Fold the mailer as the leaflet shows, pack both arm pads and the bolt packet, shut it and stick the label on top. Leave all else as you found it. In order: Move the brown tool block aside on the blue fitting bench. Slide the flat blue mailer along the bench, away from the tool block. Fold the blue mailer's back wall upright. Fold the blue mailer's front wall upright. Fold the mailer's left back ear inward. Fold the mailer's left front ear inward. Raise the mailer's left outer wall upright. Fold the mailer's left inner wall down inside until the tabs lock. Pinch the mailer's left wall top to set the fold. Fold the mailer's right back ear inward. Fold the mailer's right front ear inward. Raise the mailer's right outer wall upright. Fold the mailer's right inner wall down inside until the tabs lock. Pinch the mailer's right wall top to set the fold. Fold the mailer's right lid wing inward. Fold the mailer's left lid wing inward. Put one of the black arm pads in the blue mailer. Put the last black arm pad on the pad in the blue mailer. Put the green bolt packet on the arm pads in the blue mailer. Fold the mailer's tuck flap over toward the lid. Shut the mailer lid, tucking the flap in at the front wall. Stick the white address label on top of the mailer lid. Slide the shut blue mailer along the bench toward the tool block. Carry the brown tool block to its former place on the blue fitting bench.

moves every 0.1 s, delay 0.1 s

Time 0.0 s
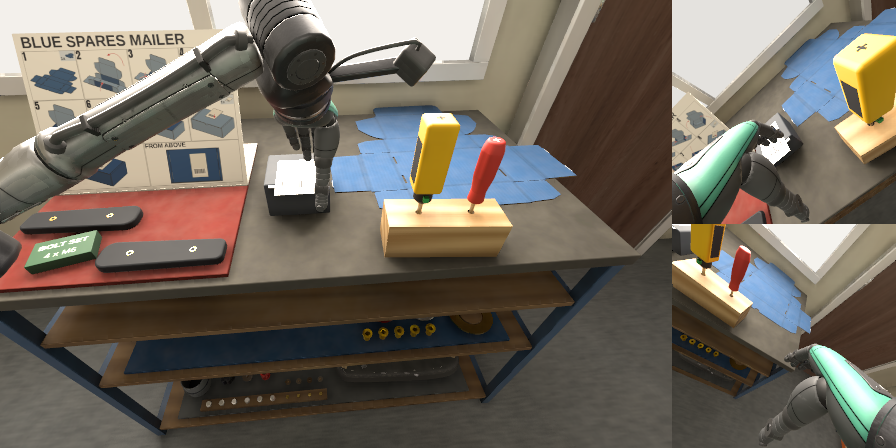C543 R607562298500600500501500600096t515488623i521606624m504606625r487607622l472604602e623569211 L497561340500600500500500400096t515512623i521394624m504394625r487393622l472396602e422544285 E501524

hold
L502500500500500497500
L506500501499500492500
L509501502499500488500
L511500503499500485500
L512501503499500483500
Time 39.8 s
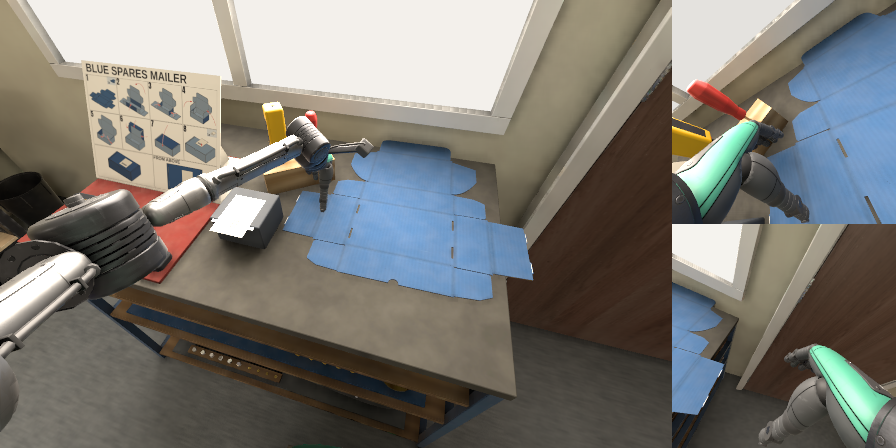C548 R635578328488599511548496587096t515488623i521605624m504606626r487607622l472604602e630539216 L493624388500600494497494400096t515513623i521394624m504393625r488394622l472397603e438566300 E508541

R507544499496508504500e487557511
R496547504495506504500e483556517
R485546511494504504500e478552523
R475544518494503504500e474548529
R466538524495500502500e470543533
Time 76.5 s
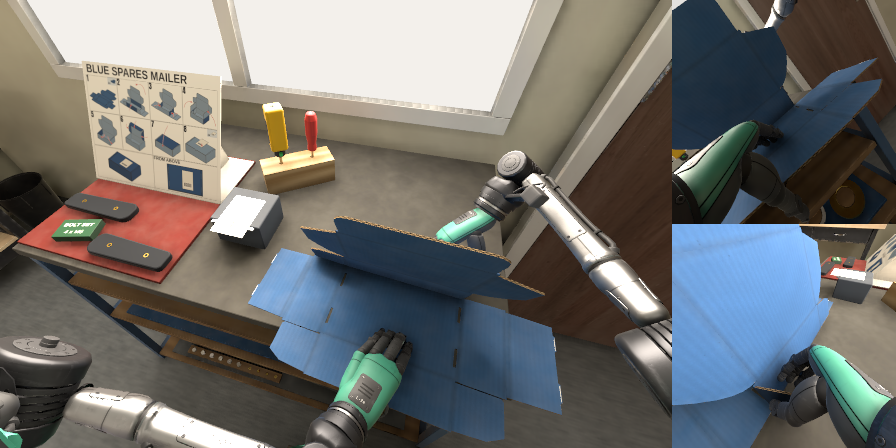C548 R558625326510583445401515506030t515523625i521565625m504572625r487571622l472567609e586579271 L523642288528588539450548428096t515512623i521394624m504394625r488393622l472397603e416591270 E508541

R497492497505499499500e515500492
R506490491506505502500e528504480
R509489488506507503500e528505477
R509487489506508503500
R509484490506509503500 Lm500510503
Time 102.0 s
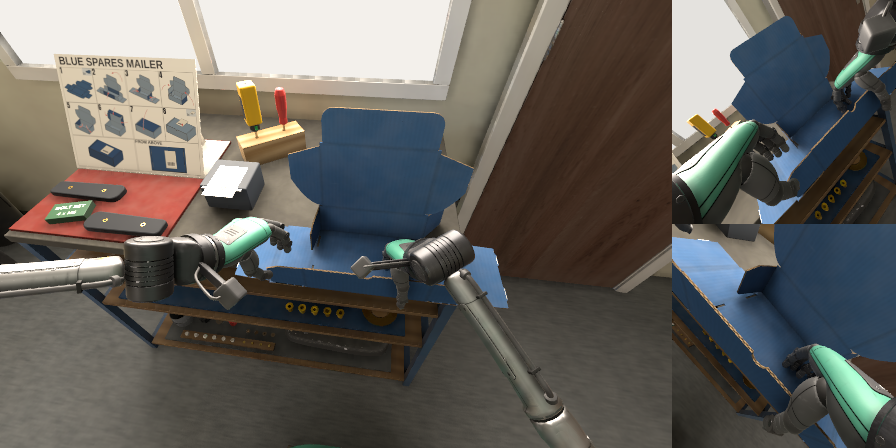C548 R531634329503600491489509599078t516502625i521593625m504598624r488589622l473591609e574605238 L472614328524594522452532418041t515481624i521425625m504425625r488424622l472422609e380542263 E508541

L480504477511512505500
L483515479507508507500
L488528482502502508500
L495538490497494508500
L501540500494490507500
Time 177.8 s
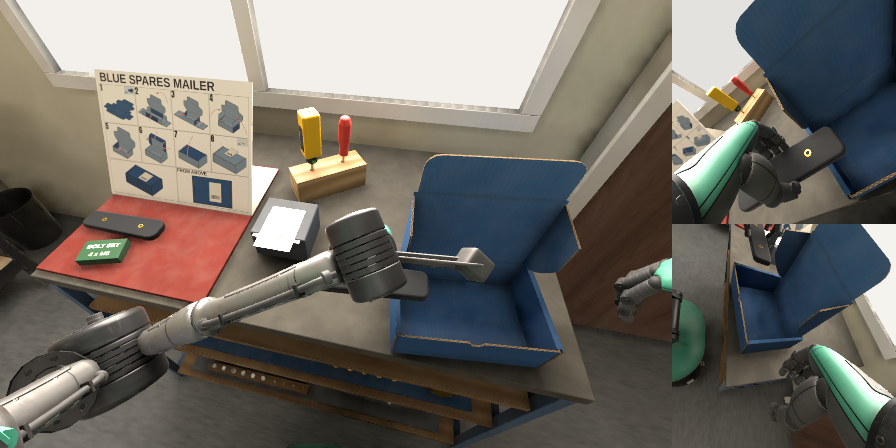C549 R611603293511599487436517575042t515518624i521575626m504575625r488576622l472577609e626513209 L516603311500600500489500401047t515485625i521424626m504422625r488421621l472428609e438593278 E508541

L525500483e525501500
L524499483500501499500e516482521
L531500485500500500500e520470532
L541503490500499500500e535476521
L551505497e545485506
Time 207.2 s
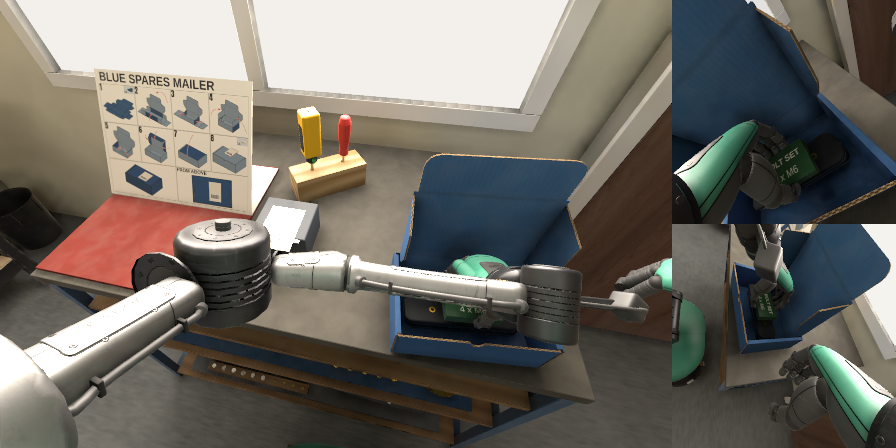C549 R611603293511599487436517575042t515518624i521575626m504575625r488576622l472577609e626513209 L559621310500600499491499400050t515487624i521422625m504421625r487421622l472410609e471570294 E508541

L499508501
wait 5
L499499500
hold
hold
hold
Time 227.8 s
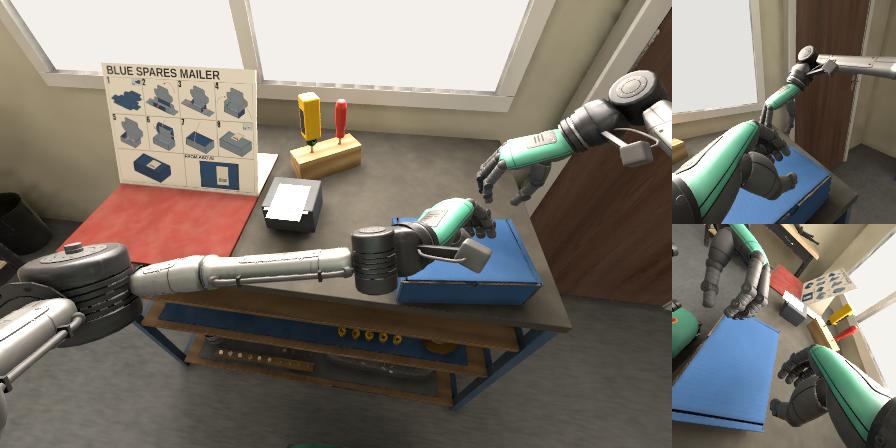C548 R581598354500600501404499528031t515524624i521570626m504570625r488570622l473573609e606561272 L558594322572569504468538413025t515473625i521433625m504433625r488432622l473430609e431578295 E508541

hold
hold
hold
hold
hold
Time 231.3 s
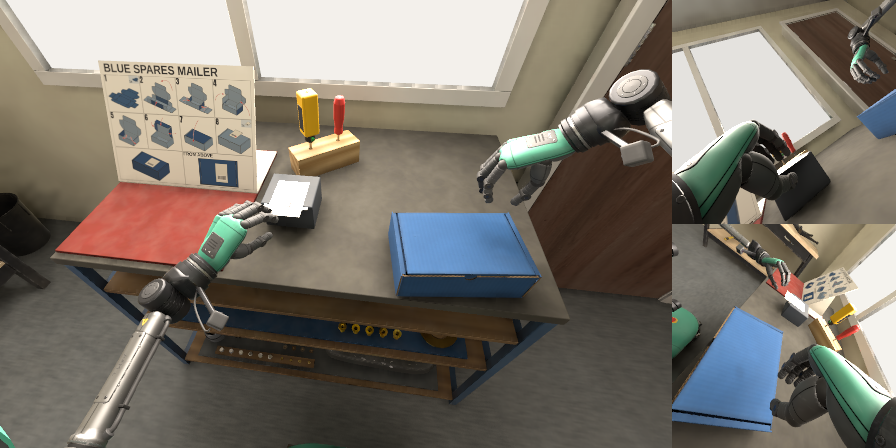C549 R580599354499600501404499528031t515524624i521570626m504570625r488570622l473573609e605561268 L465617350553549569470587462025t515473625i521433625m504433625r488432622l473430609e424605227 E508541

hold
L506500510500499500500
L512501518500498500500
L514501521
L511501519500499500500
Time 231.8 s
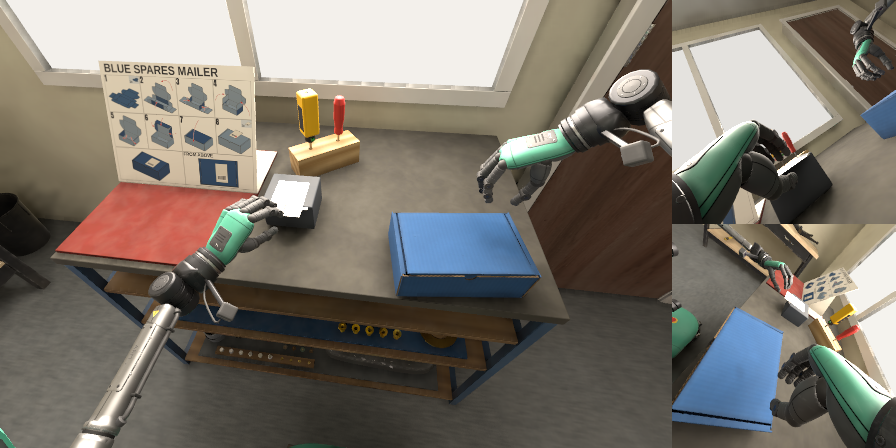C549 R580599354499600501404499528031t515524624i521570626m504570625r488570622l473573609e605561268 L468617355552548570471587461025t515473625i521433625m504433625r488432622l473430609e426606230 E508541

L509500517
L508499514
L505499508
L502500503
hold
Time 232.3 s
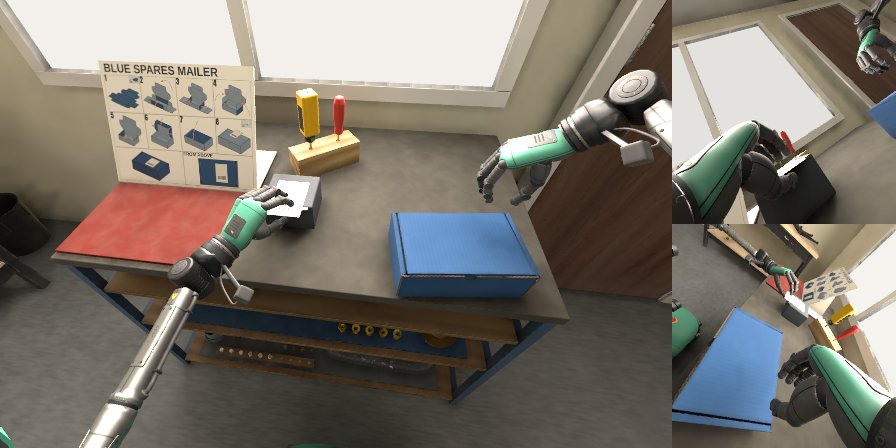C549 R580599354499600501404499528031t515524624i521570626m504570625r488570622l473573609e605561268 L472617362552548570472588461025t515473625i521433625m504433625r488432622l473430609e428606238 E508541

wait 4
L500500499
hold
hold
hold
Lt500494500i500505500m500504501r499505500l500505500
hold
Lt500493500i500506500m500505500r500505500l500505500
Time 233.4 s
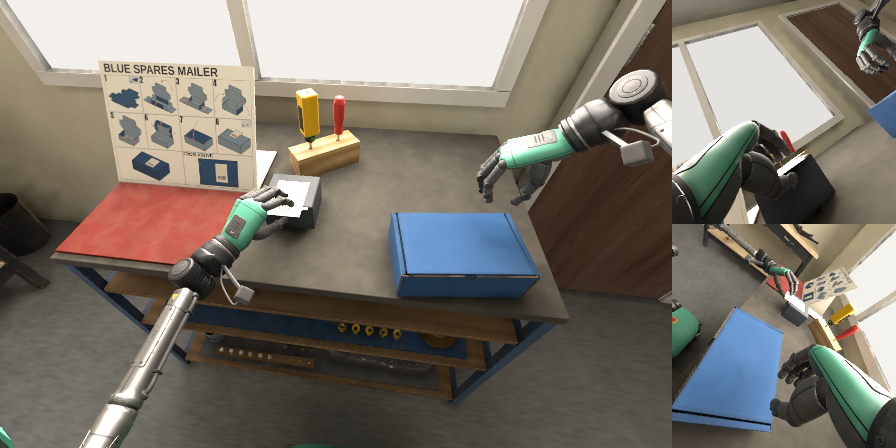C549 R580599354499600501404499528031t515524624i521570626m504570625r488570622l473573609e605561268 L472617362552548570471588461023t515472625i521434626m504433625r488433622l473431609e428606238 E508541

Lt500494500i500506500m500506500r500505500l500505500
Lt500494500i500506500m500506500r500505500l500505500
Lt500494500i500506500m500506500r500505500l500505500
Lt500494499i500506499m500506499r500505500l500505500
Lt500495499i500506499m500506499r500505500l500505500
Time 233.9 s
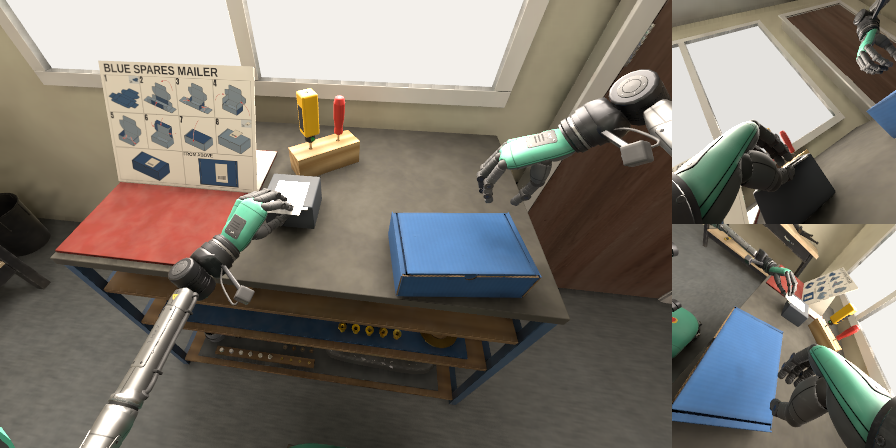C549 R580599354499600501404499528031t515524624i521570626m504570625r488570622l473573609e605561268 L472617362552548570471588461004t515462625i521443626m504442626r487442622l473440609e428606238 E508541

Lt500498500i500501500m500503500r500506500l500506500
Lt500493498i500504499m500500499r500506500l500506500
Lt501487495i499506497m500501498
Lt501484494i499508497m500502498
Lr501503499
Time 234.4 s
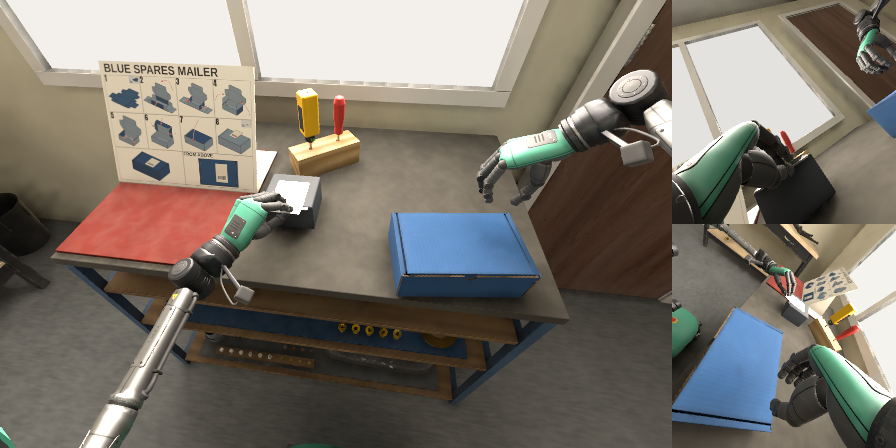C549 R580599354499600501404499528031t515524624i521570626m504570625r488570622l473573609e605561268 L472617362552548570471588461000t515459625i521445626m504446625r487449622l473448609e428606238 E508541

Li500509496
Lt501487495i500510496m501503499r501504498
hold
Li499509497e495499500
Lr500502499e483495502
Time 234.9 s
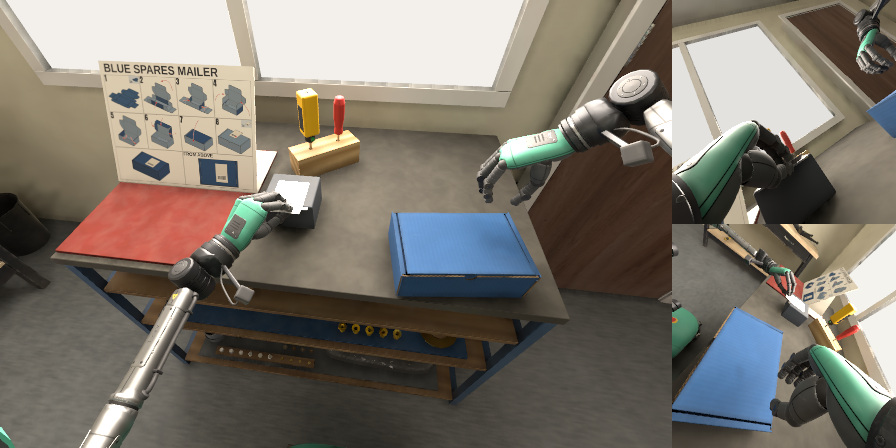C549 R580599354499600501404499528031t515524624i521570626m504570625r488570622l473573609e605561268 L472617362552548571471588461000t515458624i522445625m504447624r488450622l473449609e428606238 E508541

Le474491505
Le473489506
Le475489507
Le477489507
Le479489507
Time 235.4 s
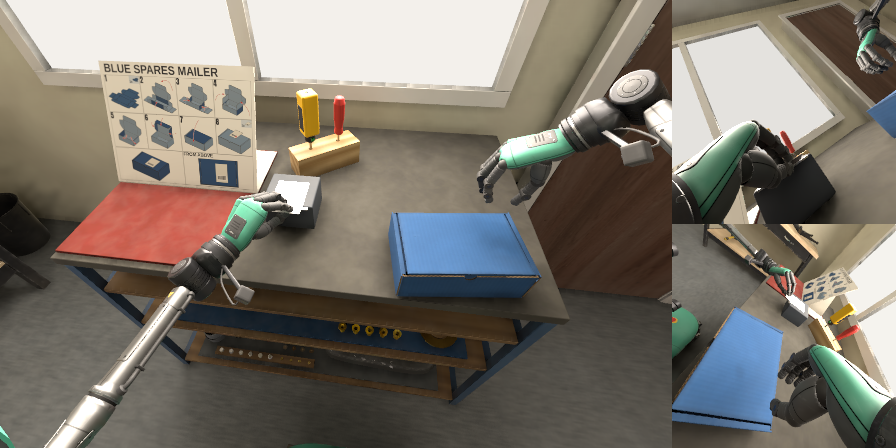C549 R580599354499600501404499528031t515524624i521570626m504570625r488570622l473573609e605561268 L472617362552548571472588461000t515458624i521445626m505447624r487450622l473449609e418602241 E508541

Le482489507
Le483489508
Le483488508
Le484488509
Lt502487495m500502499r501503498e485487509
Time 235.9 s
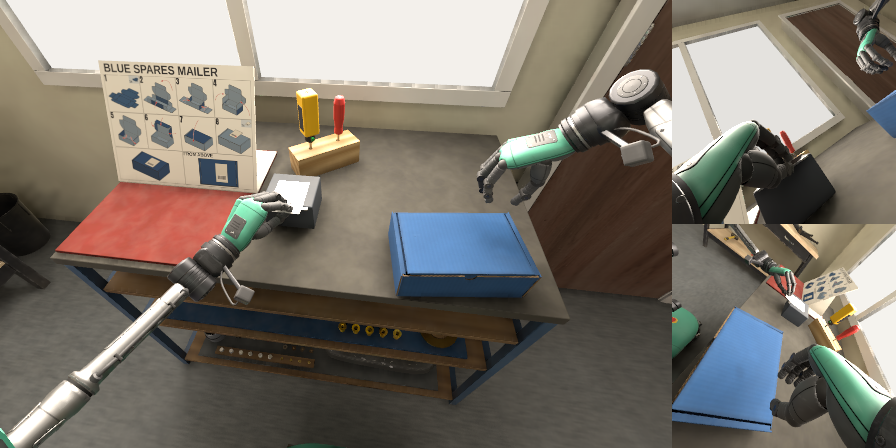C549 R580599354499600501404499528031t515524624i521570626m504570625r488570622l473573609e605561268 L472617362552548571471588461000t515458624i521445626m505447624r487450622l473449609e408597245 E508541

Le486487510
Le486486511
Le486486511
L500500499e486485512
Le487483514
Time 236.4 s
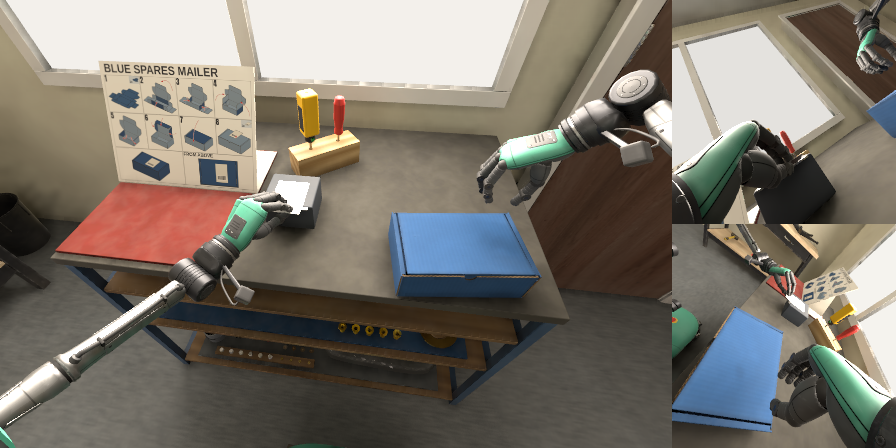C549 R580599354499600501404499528031t515524624i521570626m504570625r488570622l473573609e605561268 L472617362552548571471588461000t516457624i521445626m504446624r488450621l473449609e401590250 E508541

Le488482515
Le489481516
Le490481517
L499498499e490480515
L497492495e489483506
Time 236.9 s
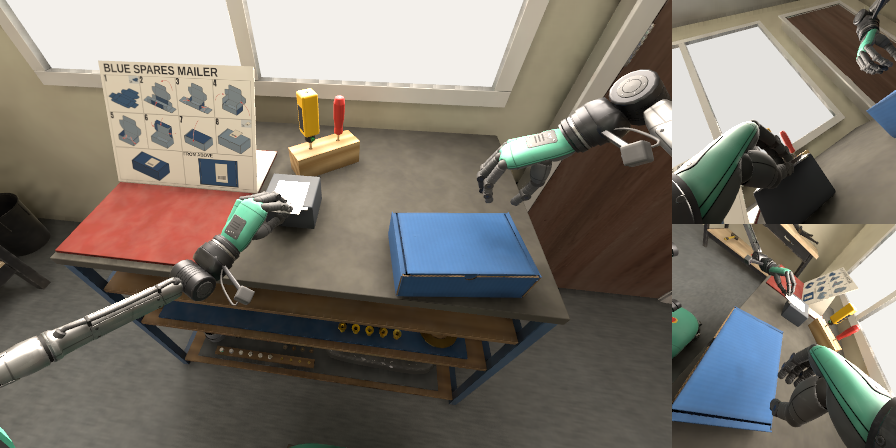C549 R580599354499600501404499528031t515524624i521570626m504570625r488570622l473573609e605561268 L472617362552548571472588461000t516457624i521445626m504446624r487450621l473449609e395581258 E508541

L494485490
L492477485t501489496i499510496r500501500
L492470485500500500500
L494463488t501494498i499508497m500501500r500499501
L502462490
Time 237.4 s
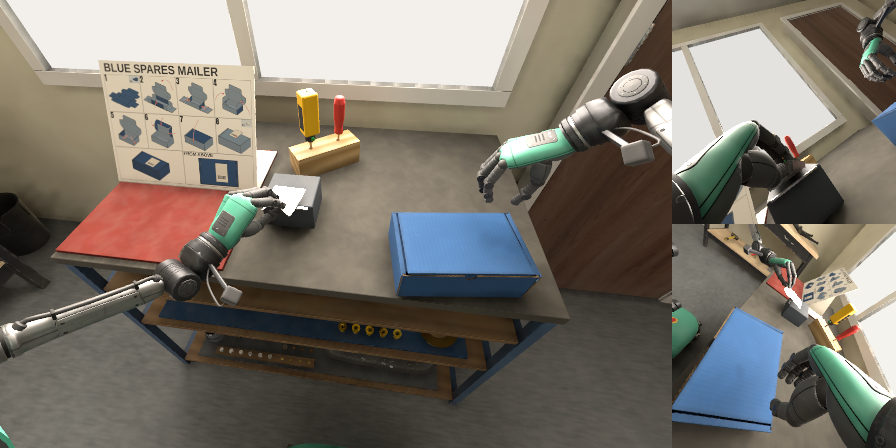C549 R580599354499600501404499528031t515524624i521570626m504570625r488570622l473573609e605561268 L470608357552548571471588461000t516456624i521446626m504446624r488451621l473449609e388572256 E508541

L521469490502499498500r500501500
L540481488504497496500e513523499
L552491487505497495500
L556496486505497496500
L557498486504497496500
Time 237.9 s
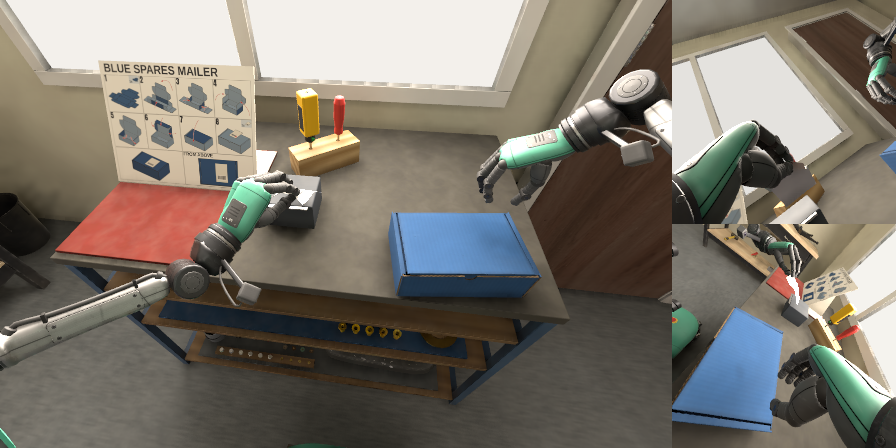C549 R580599354499600501404499528031t515524624i521570626m504570625r488570622l473573609e605561268 L480596352552544573475590463000t515457624i521446625m504446625r487451621l473449609e390576254 E508541

L556498486504496496500
L556499485505497495500
L556500485505497495500e546530504
L556501486505497496500e548525505
L556503486505497496500e550522504
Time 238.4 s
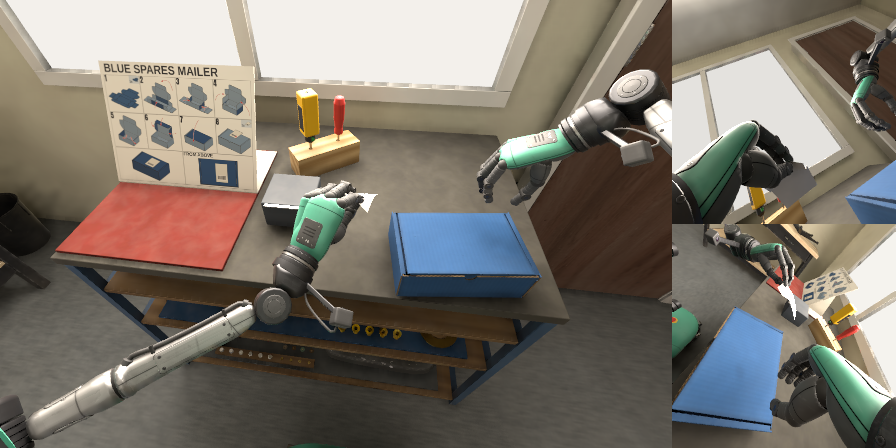C549 R580599354499600501404499528031t515524624i521570626m504570625r488570622l473573609e605561268 L512595344550533580486594470000t515457624i521446625m504446625r487451621l473449609e412596254 E508541

L556505485505497496500e552518503
L556506485504497495500e553513504
L556506486504497495500e553508507
L556507486504497496500e553503509
L555508486504497496500e556499508
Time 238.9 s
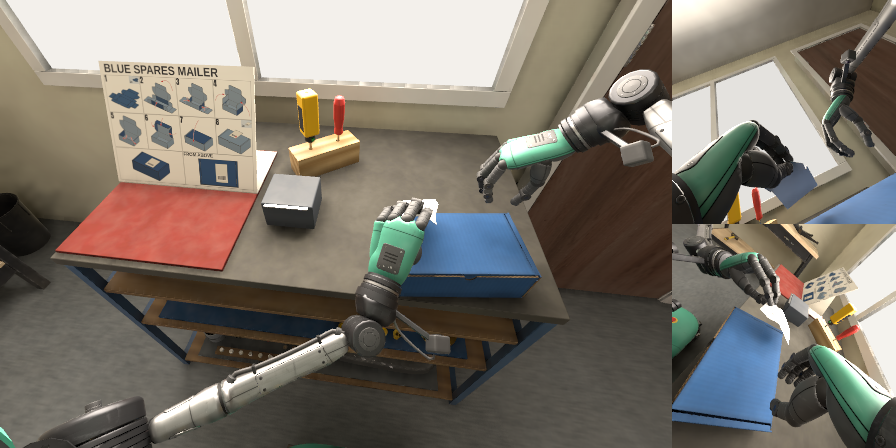C549 R580599354499600501404499528031t515524624i521570626m504570625r488570622l473573609e605561268 L541597338547522585495597477000t515457624i521446625m504446625r487451621l473449609e439605257 E508541

L553507486504497496500t502491497i500508497m500502499e556494506
L546505488504498497500t503489496i500509496e548490509
L534503491503498498500e536488512
L517502496501499499500m500503499r500501499e519492509
L505501499
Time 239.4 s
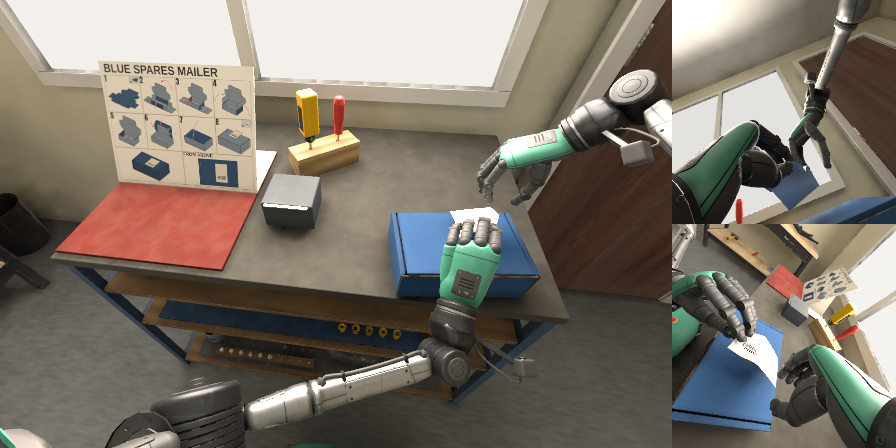C549 R580599354499600501404499528031t515524624i521570626m504570625r488570622l473573609e605561268 L565599331544512589503599485000t515456624i522447625m504446625r487451621l473449609e464601262 E508541

Lt502491497i499507497m500502499r500501500
Lt502494498i499506498m500501500r500500501
hold
Lm500501499
L500501501
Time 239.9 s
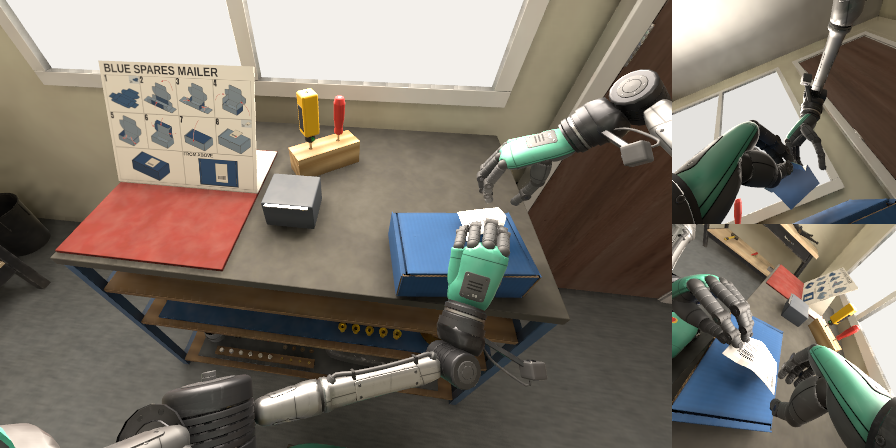C549 R580599354499600501404499528031t515524624i521570626m504570625r488570622l473573609e605561268 L567600331544513589503599485000t515456624i522447625m504446625r487452622l473449609e466601263 E508541

hold
hold
L500500500500499500500
L502502499500496503500e504498501
L503505498500493507500e508496503
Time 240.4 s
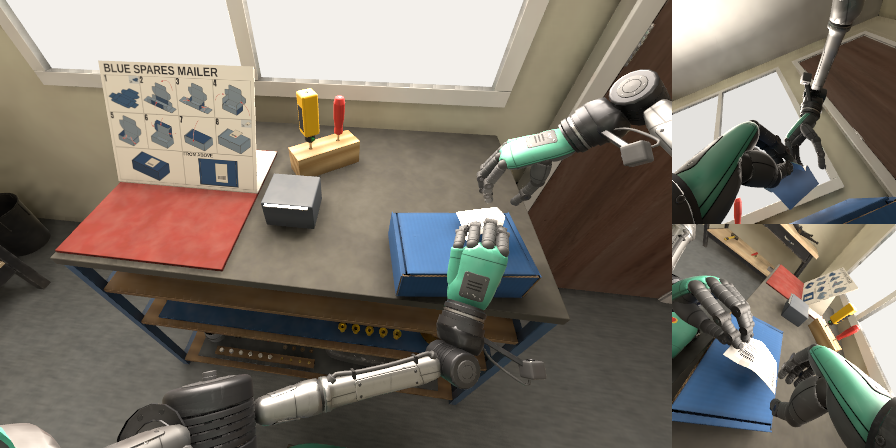C549 R580599354499600501404499528031t515524624i521570626m504570625r488570622l473573609e605561268 L567600331544513589503599485000t515456624i522447625m504446625r487452622l473449609e466601262 E508541

L505507498501490510500e511495503
R498501499 L505510498500490511500e513494502
R487507495 L503513499498493509500e509496503
R476513491 L501514500495496505500e504496503
R470520489 L500515500493499503500e500499503
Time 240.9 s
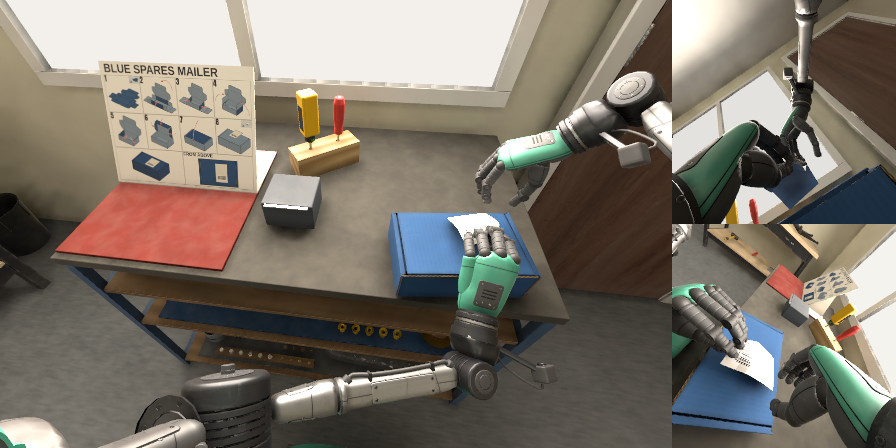C549 R578600353499600501404499528031t515524624i521570626m504570625r488570622l473573609e605562267 L568605331528519594490598484000t515456624i522447625m504446625r487452622l473449609e471598264 E508541

R471521489 L501511499492500503500e498500502
R480522491 L500507499494500502500
R491521494
R499518497 Lt503494498i499507497
R502516498
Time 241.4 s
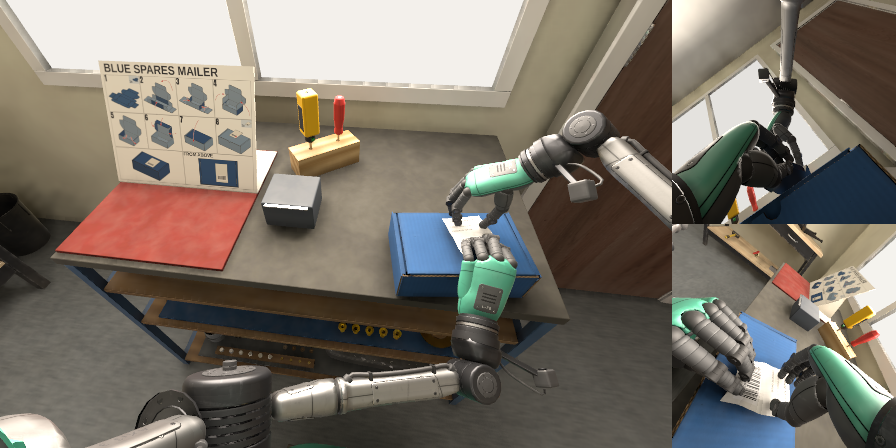C549 R567611349500600501404500528031t515524624i521570626m504570625r488570622l473573609e605568263 L568610331526529592487596474000t515456624i522447625m504446625r487452622l473449609e471598265 E508541

R503514498 L500499500
R504514497
R504513497t502497501 Lt504490497
Lt504489496i499507497
Rt505495501m500501500 Lt504488496i499508497m500502500r500501499
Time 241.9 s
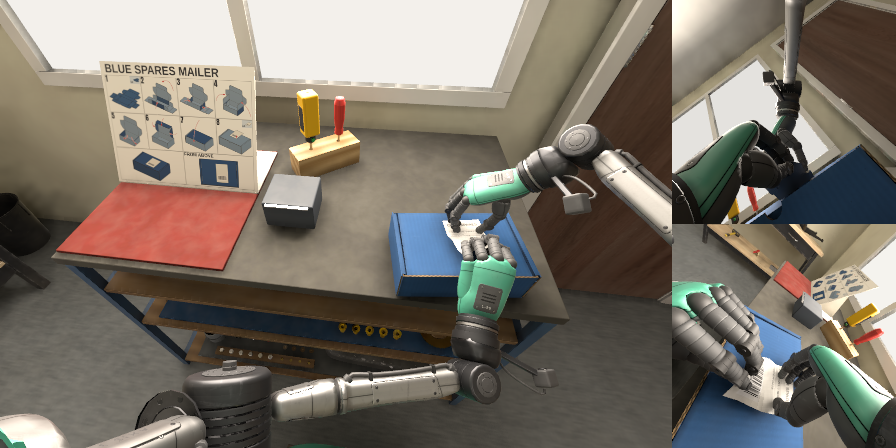C549 R568614349499600502404499528028t512527623i521570625m504570625r488570622l473573609e606570263 L568610331526529592487596474000t515457624i522447625m504447624r487452622l473449609e471598265 E508541

Lt504491496i499508497
Rt506494502 Lt503493498i499506498
Rt507493502m500501501 L501499501t501498499i499502499m500500499r501500500
L501497501t500501500i500499500m500499499r500499501l500499500e499498505
Rt508492502 L501496501t500501500i500498500m500498500r500498501l500498500e499497508
